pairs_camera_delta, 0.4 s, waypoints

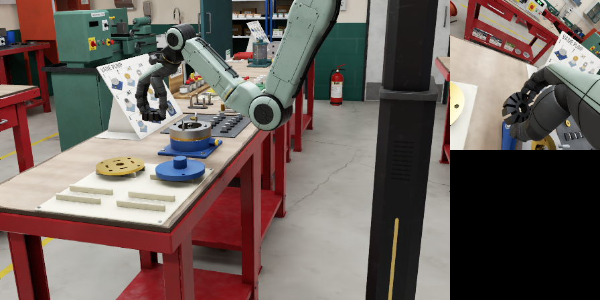R -226 -128 1546, 1 95 30, -72 -20 67, 68, tips 20 12 149, 31 99 150, 8 99 150, -14 51 68. Base. Camera 490, -2 -95 -30

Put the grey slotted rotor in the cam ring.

position x=+92 y=-25 z=+57 rotation rx=+0.1 ry=+7.9 rz=+1.5 grip=-15 thumb thumb_x=+2 thumb_y=+30 thumb_z=-4 index index_x=-1 index_y=-15 index_z=-2 middle middle_x=-1 middle_y=-15 middle_z=-3 ring ring_x=+0 ring_y=+0 ring_z=+0
